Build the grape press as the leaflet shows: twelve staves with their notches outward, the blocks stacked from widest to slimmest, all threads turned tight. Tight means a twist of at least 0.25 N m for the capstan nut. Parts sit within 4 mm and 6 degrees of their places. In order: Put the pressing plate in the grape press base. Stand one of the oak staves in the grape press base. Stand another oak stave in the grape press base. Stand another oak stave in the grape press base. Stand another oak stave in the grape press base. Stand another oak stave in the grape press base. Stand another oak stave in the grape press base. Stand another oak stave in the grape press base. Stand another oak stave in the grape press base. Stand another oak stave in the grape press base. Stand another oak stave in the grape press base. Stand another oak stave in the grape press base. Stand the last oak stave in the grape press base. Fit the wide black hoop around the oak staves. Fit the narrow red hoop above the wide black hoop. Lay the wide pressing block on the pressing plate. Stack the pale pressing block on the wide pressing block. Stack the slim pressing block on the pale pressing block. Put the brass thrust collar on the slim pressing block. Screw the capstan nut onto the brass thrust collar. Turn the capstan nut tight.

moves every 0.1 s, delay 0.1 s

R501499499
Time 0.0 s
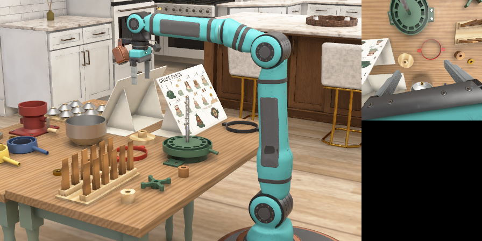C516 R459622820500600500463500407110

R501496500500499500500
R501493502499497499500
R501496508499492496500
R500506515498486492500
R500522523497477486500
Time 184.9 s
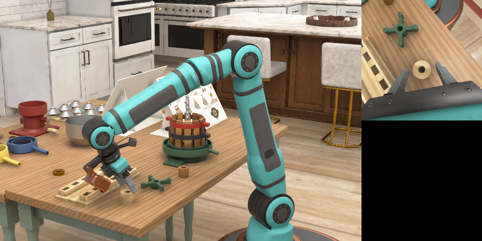C516 R456686695537589527558501419068

hold
R500503501
R500508502
R500514502500501500500
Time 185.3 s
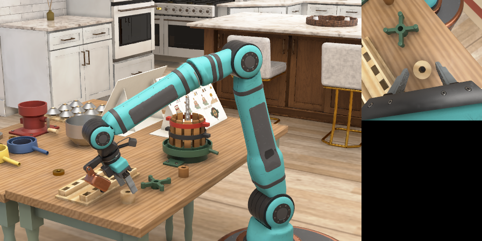C516 R456687695537589527558501419068

R501517502
R502515501
R502511501
R501505500499500500500
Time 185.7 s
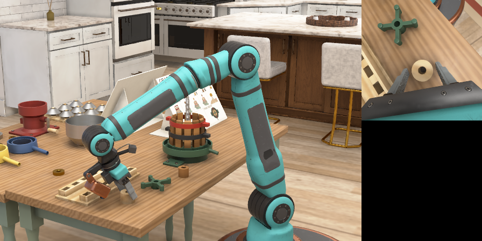C516 R456693696537589527558501418068

R501501500499500500460
R501499500500500500460
R501499501500500500460
R501499501500500500490
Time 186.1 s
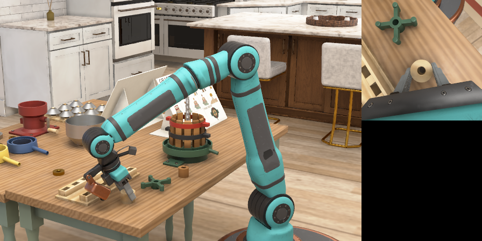C516 R456694696537589526558500418049

R501497501500500500490
R501492500500500500490
R501483501
R503467505
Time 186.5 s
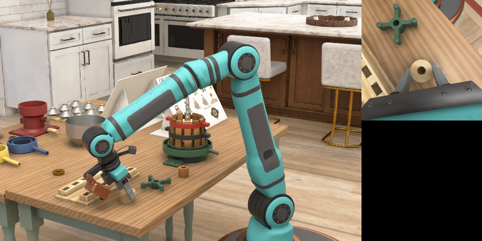C516 R456692696537589526558500418048

R506453511
R511443522
R516442534
R522447546500499500500
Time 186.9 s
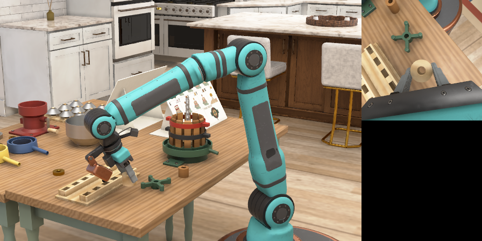C516 R458674702537589526558500418048

R526454553
R528461558
R529467561
R530470563
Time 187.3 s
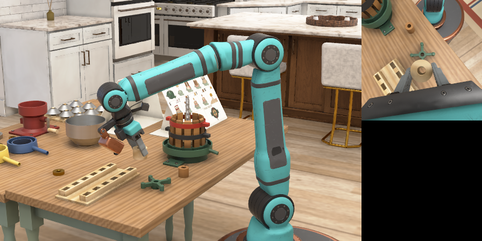C516 R467659722537589525558499419048

R531471563501499500500
R531471563
R530471563
R530471564501499499500
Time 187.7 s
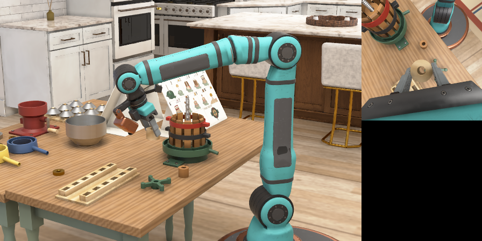C516 R477651741536589526559500419048

R530471564
R530471564
R530472564501499500500
R530472563
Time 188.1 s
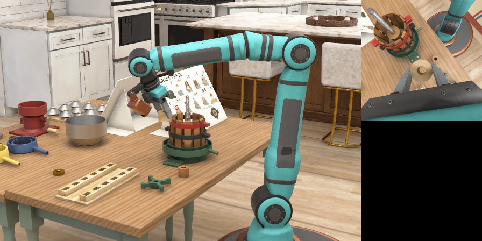C516 R487641764537589526559499419048

R530471563
R530471563
R529472563
R528475559
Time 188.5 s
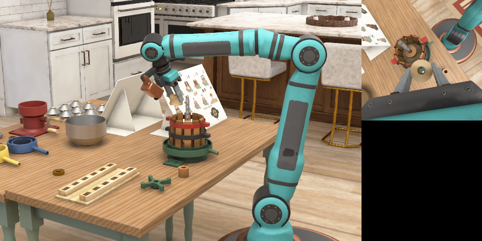C516 R498630789537589526559499419048

R525480553501499500500
R520491542
R515502531
R509509518
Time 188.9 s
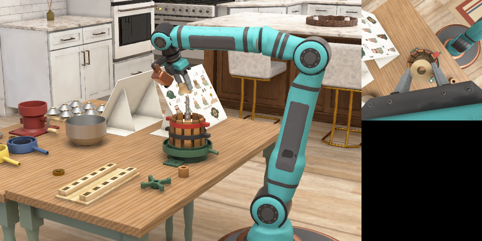C516 R505625804536590526560499420048

R504510509
R501507502501499500500
hold
hold
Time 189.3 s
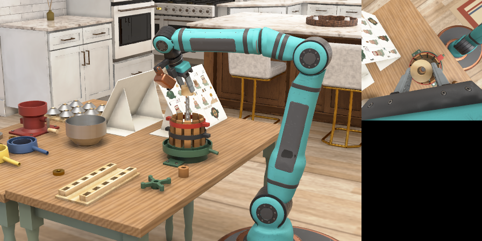C516 R507629807536589527560500420048

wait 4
R501499499
hold
hold
R501503499
R502508499
R502511499
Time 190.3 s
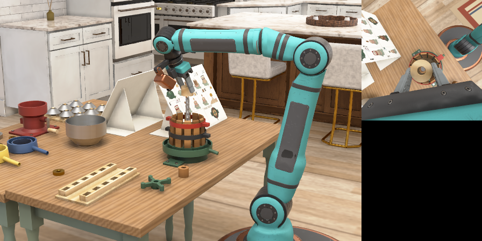C516 R506629807536589528560500420048

R502511499
R501513499
R501517499
R501527500
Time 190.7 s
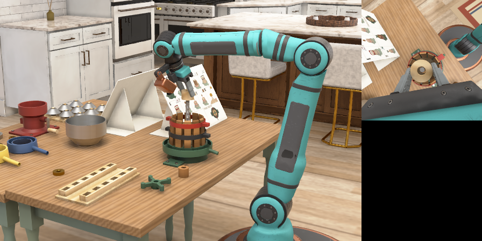C516 R507634807536589528560500420048

R501536500
R501543499
R501543499
R501537499
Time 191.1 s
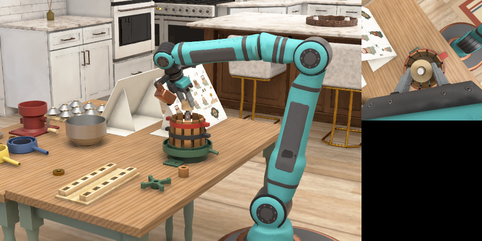C516 R507645807537589528560500420048

R501529499
R500520499
R501513499
hold
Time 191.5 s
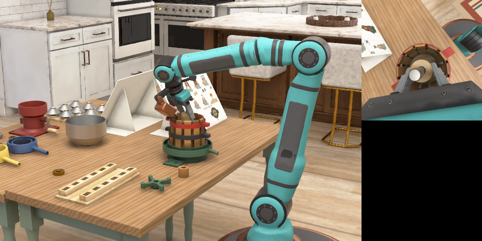C516 R507658807536589528561500420048

R501502499
hold
hold
R501499500
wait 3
R501499499500500500513
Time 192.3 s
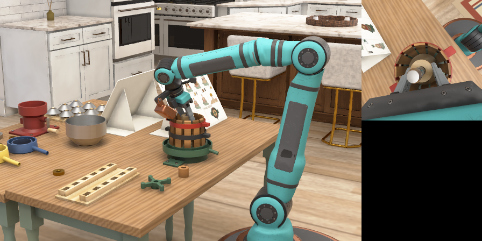C516 R507659807536589527560500420048

hold
hold
hold
R500497500
R500491500
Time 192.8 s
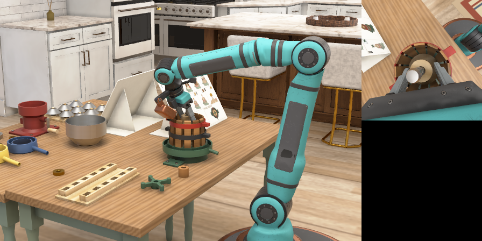C516 R507659807536589527560500420061

R500482499
R499470497
R496465491499499501500
R491471481498498502500
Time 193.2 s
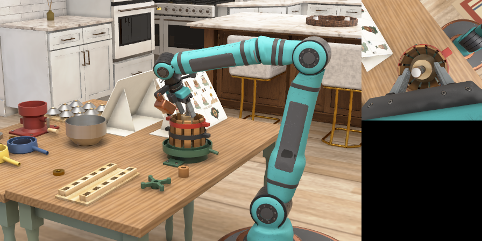C516 R506652806536589527561500420061

R485486469497497503500
R479504455496496505500
R478517444495495506500
R482524435494494507500
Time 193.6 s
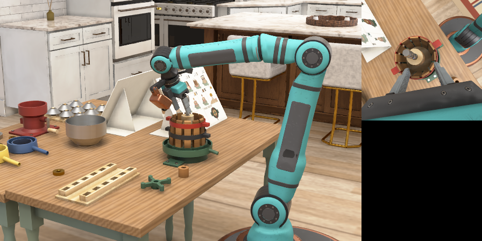C516 R500648794531591526564500423061

R489527431493493508496
R499528430493494508500
R507529433493494507500
R514532440493495506500
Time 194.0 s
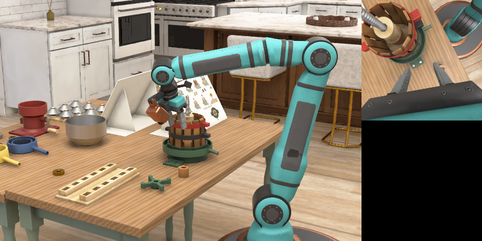C516 R497658771521595521570501428057

R515538450494495505500
R513547464495497504500
R509551477
R506548488497499501500
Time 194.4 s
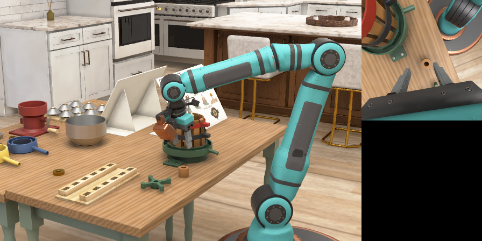C516 R501672754515597517573501432057

R504539494
R502527497
R501516499
R501507500
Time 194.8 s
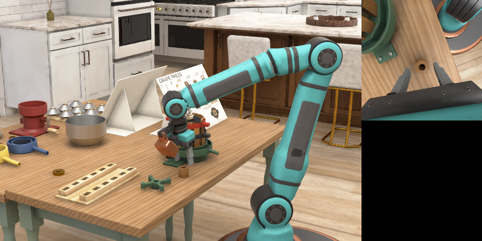C516 R502685752515598515574499433057

R501502500
hold
hold
R501504500
R501509501501501501500
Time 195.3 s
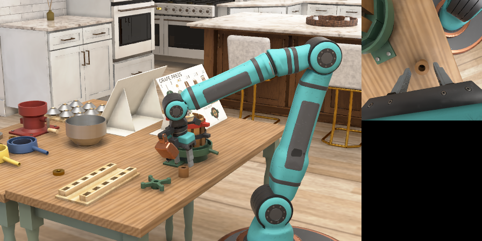C516 R502686752515598515574499433057

R501515501
R501518500
R501516500
R501512500
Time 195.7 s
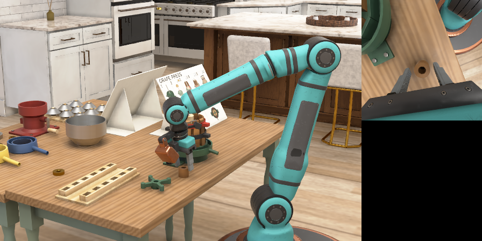C516 R502692752514598516573500432057

hold
R501502500500500500460
R501499500500500500460
R501499500500500500460
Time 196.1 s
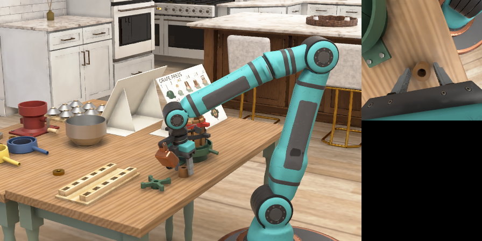C516 R502694752514598516573500432045

R500499499500500500461
R500498499
R500492499
R501483500
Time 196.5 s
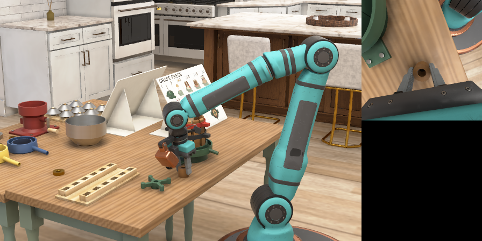C516 R502694752514598516573500432038

R502466502
R502451504
R502437509500499500500
R502431515
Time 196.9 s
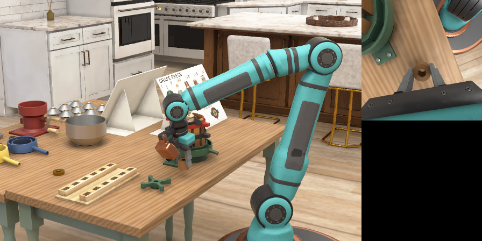C516 R502684753514598516573500432038

R502430524500498500500
R503431530500498500500
R504435538501497500500
R505439544501497499500
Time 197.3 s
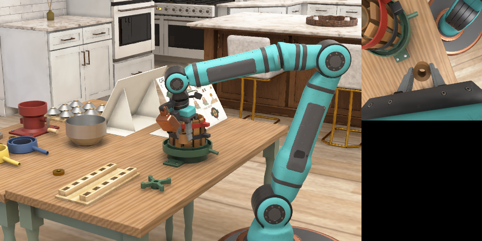C516 R503660760513598515575500434038

R505444551501496499500
R505448556501496499500
R506453560501496500500
R506459562501496500500
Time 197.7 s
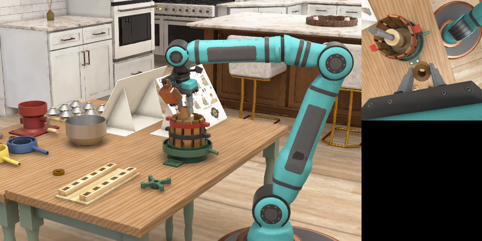C516 R504638779512598515578500438038

R506466560502496500500
R505474556502496499500
R504487545
R504499534501498499500
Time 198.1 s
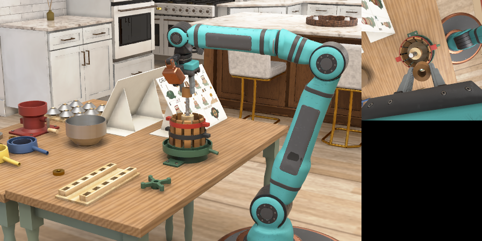C516 R506627797512598516581500441038

R502508520
R502511510501499500500
hold
R501503500
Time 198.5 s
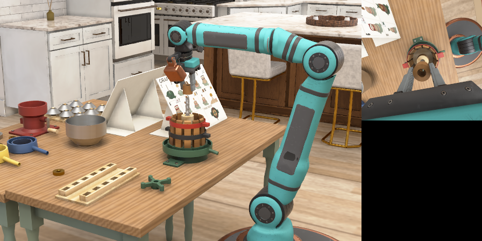C516 R507629807512598517582500443038

hold
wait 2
R501502501
R501506501
R500509501
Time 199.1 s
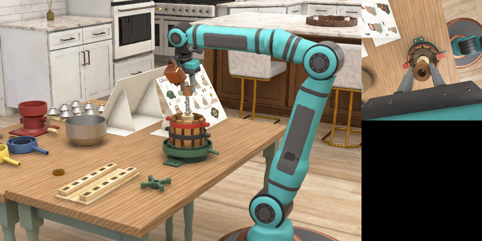C516 R506630807512598517582500443038

R500510500
R500510500
R501511500
R501516500
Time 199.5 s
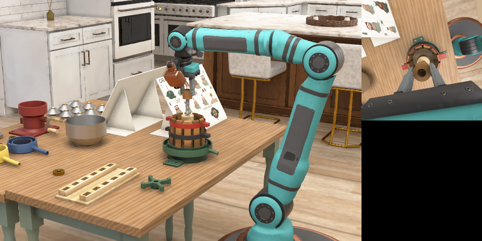C516 R506634807512598517582500443038

R501522499
R501528499
R501530499
R501527500
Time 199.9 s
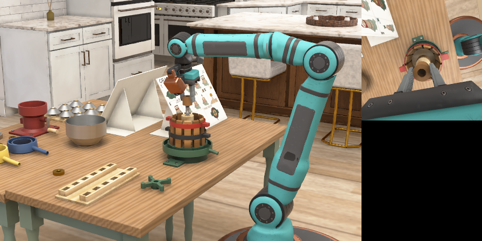C516 R506641807512598518582500443038

R501521500
R501514500
R501510499
hold
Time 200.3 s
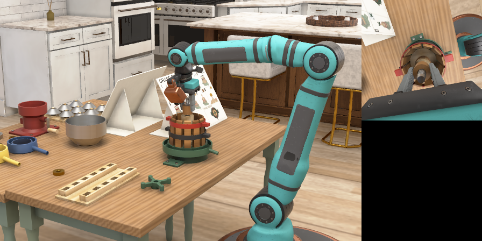C516 R506650807512598517582500443038

hold
hold
R501499500
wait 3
R501499499500500500515
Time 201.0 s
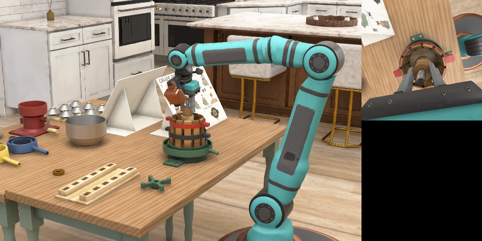C516 R506650807512598517582500443038

hold
hold
hold
R501497500
R500491500
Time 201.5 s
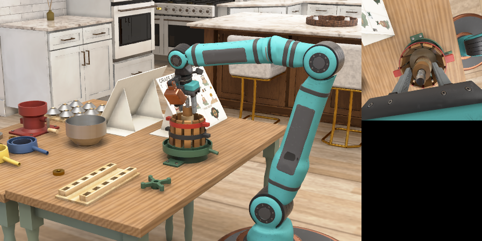C516 R506650807512598517582500443053

R499481499
R497467498
R490458495500499500500
R476457490499498501500
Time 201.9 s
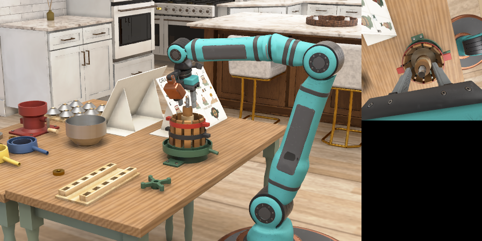C516 R506643807512598517582500443053

R461466484499497501500
R446483479499497500500
R437498475499496500500
R432511473498496501500
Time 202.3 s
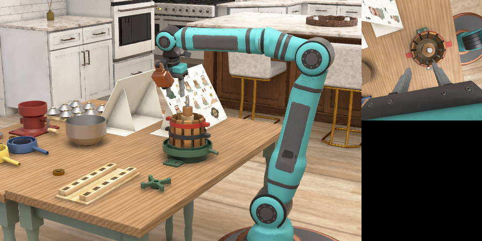C516 R488633800511598517584500446053

R431517472498496501500
R432521471498496501500
R432522471498495501500
R432522472498495502500
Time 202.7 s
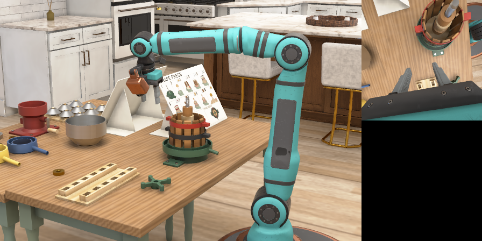C516 R467638792510598516586500450053

R432522472498495502508
R432522472498496502500
R432523472498496501500
R432523472498496501500
